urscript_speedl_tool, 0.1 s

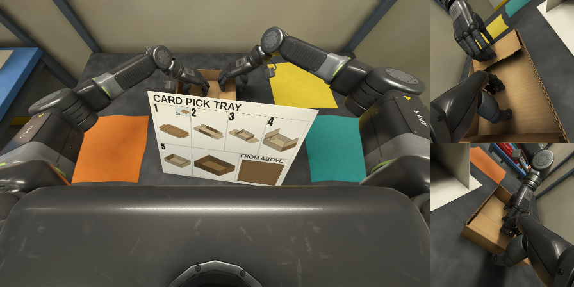R 71 509 463, -5 100 1, -100 -5 3, 56, tips 15 11 124, 21 83 125, 4 82 125, -13 83 121, -27 85 110. L -83 556 471, 0 100 1, -97 0 -23, 51, tips 15 -14 124, 21 -78 125, 4 -80 125, -12 -80 122, -28 -82 109. Base. Head 0 66. Camera 573, 0 92 39, 100 0 0

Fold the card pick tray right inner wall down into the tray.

speedl(in_tool([-0.007, -0.003, 0.000, 0.00, 0.00, 0.00]), a=5) # right
rq_move(103) # right
set_thumb([0.000, 0.000, 0.000]) # right
set_index([0.000, 0.000, 0.000]) # right
set_middle([0.000, 0.011, -0.005]) # right
set_ring([0.000, 0.000, 0.000]) # right
set_little([0.000, 0.000, 0.000]) # right
speedl(in_tool([0.000, 0.000, 0.000, 0.00, 0.00, 0.00]), a=5) # left
rq_move(129) # left
set_thumb([0.000, 0.000, 0.000]) # left
set_index([-0.007, -0.015, -0.004]) # left
set_middle([0.001, 0.017, -0.001]) # left
set_ring([0.000, 0.000, 0.000]) # left
set_little([0.000, 0.000, 0.000]) # left
set_base([0.000, 0.000, 0.00])
set_head([0.00, 0.00])
